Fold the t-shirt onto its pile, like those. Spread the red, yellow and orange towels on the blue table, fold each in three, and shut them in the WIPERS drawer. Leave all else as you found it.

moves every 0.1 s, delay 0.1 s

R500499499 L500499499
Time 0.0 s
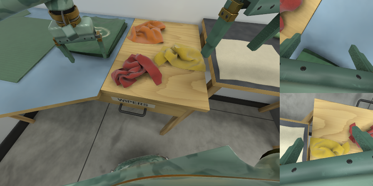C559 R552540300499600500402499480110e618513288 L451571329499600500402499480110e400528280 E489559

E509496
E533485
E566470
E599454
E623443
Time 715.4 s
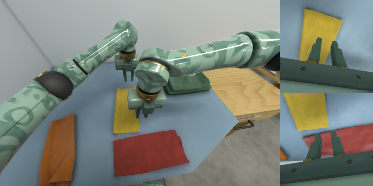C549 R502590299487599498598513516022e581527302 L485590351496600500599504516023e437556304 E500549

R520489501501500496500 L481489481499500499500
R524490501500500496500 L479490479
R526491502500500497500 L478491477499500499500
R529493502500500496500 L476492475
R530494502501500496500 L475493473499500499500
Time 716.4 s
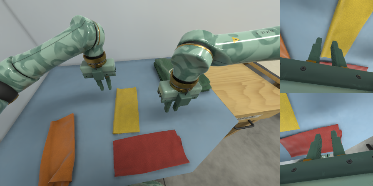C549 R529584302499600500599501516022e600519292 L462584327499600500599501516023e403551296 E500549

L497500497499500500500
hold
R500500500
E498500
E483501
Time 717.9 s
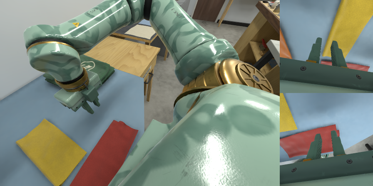C552 R457583295500600500540500592022e505518349 L399583249500600500540500592023e393550182 E443551

hold
hold
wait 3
E502500
E517498
E544494
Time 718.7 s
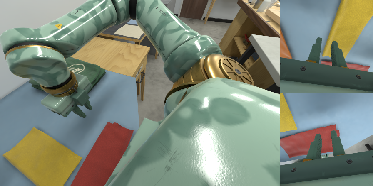C552 R454583292500600500535500594022e498518349 L398583244500600500535500594023e396550176 E440552

E578488
E609484
E630480
E638479
E632480
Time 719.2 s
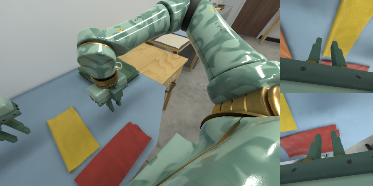C548 R483584306500600500570500571022e546519339 L412584284500600500570500571023e383551222 E464548

E612483
E580488
hold
hold
hold
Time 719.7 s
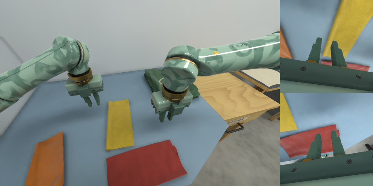C543 R525586303500600500597500524022e597520298 L454586322500600500597500524023e396553285 E496543

hold
hold
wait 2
B500500499
B501499497
B502497493
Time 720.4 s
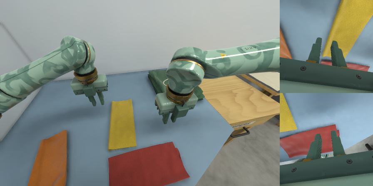C543 R527586302500600500598500522022e598520296 L456586323500600500598500521023e398553287 E497543

B502496489
B503495486
B503495485
B503495485
B503495487
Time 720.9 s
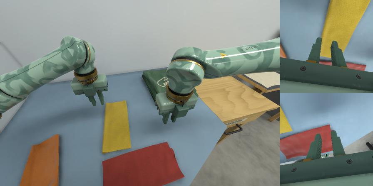C543 R527586302500600500598500522022e598520296 L456586322500600500598500521023e397553287 E497543

B502496490
B501497493
hold
L500499499
hold
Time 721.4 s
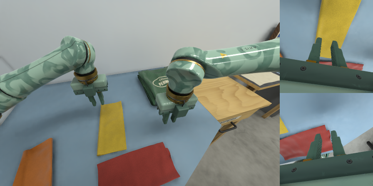C543 R527586302500600500598500522022e598521296 L456586323500600500598501521023e397553287 E497543

B501500499
B501499498
B500499497
B500499496
B501499496
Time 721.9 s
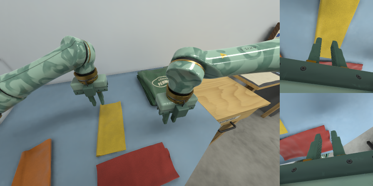C543 R527586302500600500598500522022e598520296 L456586322500600500598500521023e397553287 E497543

B501498496
B501498495
B501498494
B501498494
B502498494
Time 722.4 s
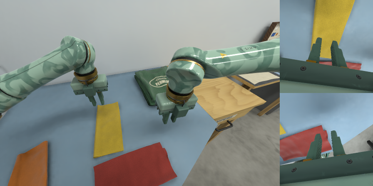C543 R527586302500600500598500522022e598521296 L456586322500600500598500521023e397553287 E497543

B502497493
B501497493
B501497493
B502497492
B502497492
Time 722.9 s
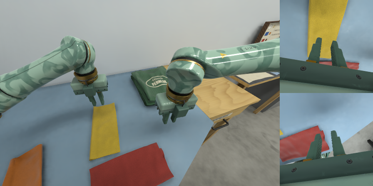C543 R527586303500600500598500522022e598521296 L456586323500600500598500521023e397553287 E497543

B502497492
B502497491
B502497491
B502497491
B502496491
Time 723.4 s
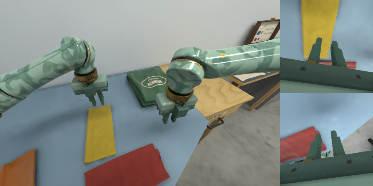C543 R527586302500600500598500522022e598521296 L456586322500600500598500521023e397553287 E497543

B502496491
B501497491
B501497491
B502497491
B502497491
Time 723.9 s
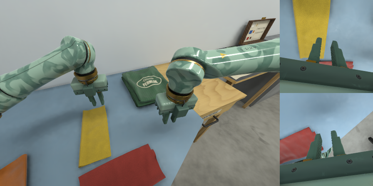C543 R527586303500600500598500522022e598521296 L456586323500600500598500521023e397553287 E497543

B502497492
B502497492
B502497492
B502497492
B501497492
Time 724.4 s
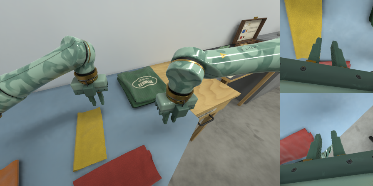C543 R527586302500600500598500522022e598521296 L456586322500600500598500521023e397553287 E497543

B501497493
B501497494
B502498494
B502498494
B501498494
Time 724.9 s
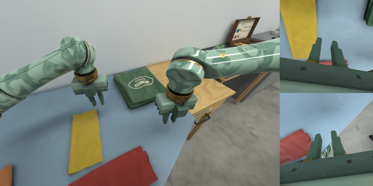C543 R527586302500600500598500522022e598521296 L456586323500600500598500521023e397553287 E497543

B501498495
B501498496
B501498496
B500499496
hold
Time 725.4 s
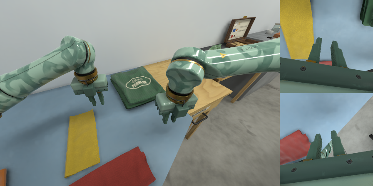C543 R527586302500600500598500522022e598520296 L456586322500600500598500521023e397553287 E497543

B501499498
hold
hold
hold
B500500499
